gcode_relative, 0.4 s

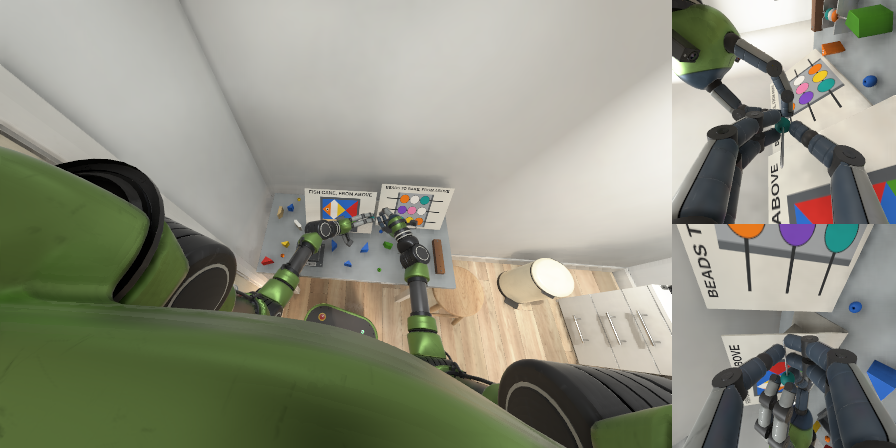R 558 -19 149, 59 49 -64, -53 -36 -77, 0, tips 0 -7 146, 12 9 146, -12 9 147. L 533 23 146, 60 -80 -5, 18 19 -96, 8, tips 0 14 145, 12 -12 147, -12 -10 147. Base. Camera 92 20 957, 41 14 -90, 32 -95 0

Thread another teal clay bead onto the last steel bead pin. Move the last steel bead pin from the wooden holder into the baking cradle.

T1 M100 (index) 0.0 1.1 0.6
T2 G91 G1 X3.5 Y-5.6 Z-1.2 A0.0 B0.0 C0.0 S0.0
T2 M100 (middle) 0.0 0.8 -1.4
